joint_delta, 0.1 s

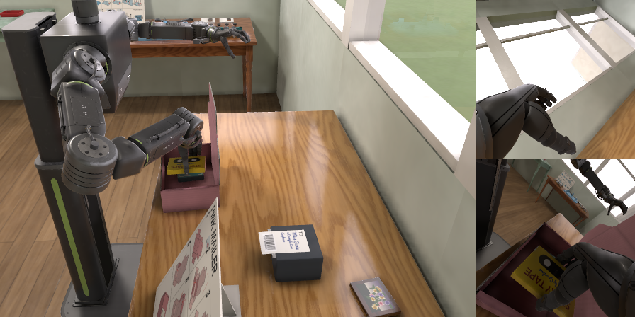R joints 43 73 -66 135 90 -54 -40, 309 -162 908, 0 0 -100, -3 100 0, 66, tips 12 -2 105, 17 79 107, 3 75 105, -11 75 102, -23 76 91. L joints 140 109 -144 100 164 -35 -85, 481 422 1061, 61 -48 -63, -58 27 -77, 73, tips 12 3 105, 18 -82 105, 3 -82 105, -10 -82 102, -23 -82 89. Torso joints 739. Base. Camera 431 -1198 1567, 2 85 -53, 100 -3 -1

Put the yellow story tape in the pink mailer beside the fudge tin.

R470443453443454518446485t499515501i500500500m500491499r500496500l500501500 L500501500500500499500501t500500500m500500500l501500500 B500500500
